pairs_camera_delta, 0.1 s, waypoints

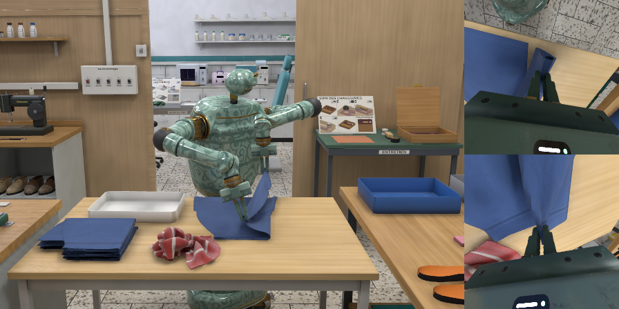R 44 229 1729, 31 95 -5, 95 -31 -5, 8. L 147 72 2110, 8 97 22, 100 -7 -3, 8. Base. Camera 1490, -1 -97 -23

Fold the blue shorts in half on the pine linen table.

R: position x=+1 y=+1 z=-1 rotation rx=-0.2 ry=+0.0 rz=+0.3 grip=-4 | L: position x=+2 y=+0 z=-1 rotation rx=+0.0 ry=+0.0 rz=+0.1 grip=-3
